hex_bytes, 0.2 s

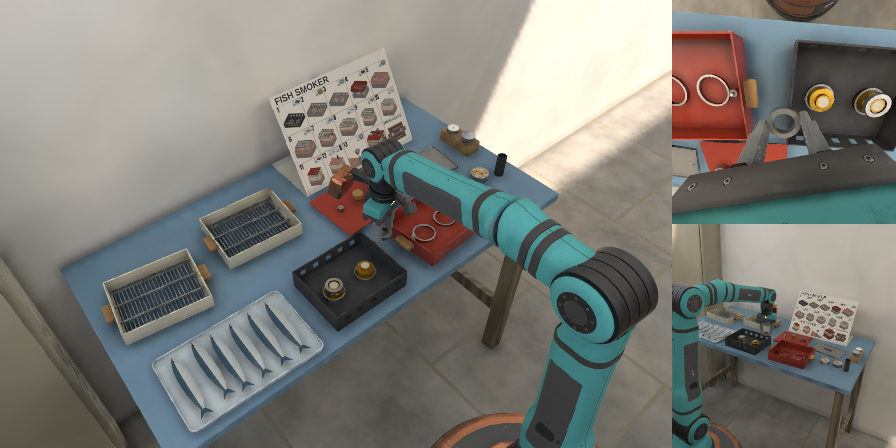R 82 1022 972, 1 100 0, -57 1 -82, 43. Base. Camera 1933, -2 72 70, 100 3 0

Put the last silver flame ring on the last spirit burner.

7E097A8AF7FC7FA8EBB3B800800800
